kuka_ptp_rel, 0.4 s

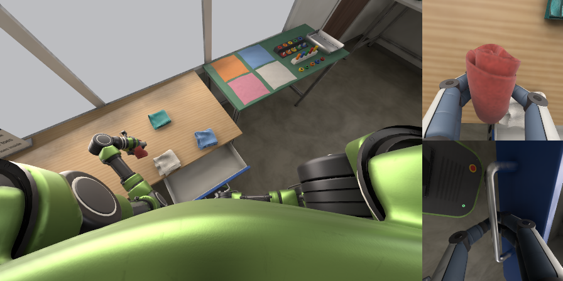R joints -86 -32 104 11 -78 57, 129 -56 713, 42 20 -89, 80 39 46, 0, tips 0 -2 143, 12 3 145, -12 3 145. L joints 38 -3 110 42 -107 84, 415 390 887, 12 6 -99, 39 -92 -1, 16, tips 0 17 144, 12 -16 145, -12 -15 145. Torso joints 680. Base. Head -5 66. Camera 93 -5 1663, 40 -4 -91, -9 -100 0

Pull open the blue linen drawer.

R: PTP_REL {A1 0.10, A2 -0.12, A3 0.25, A4 2.08, A5 -1.38, A6 -0.50}
L: GRIP(1.4)
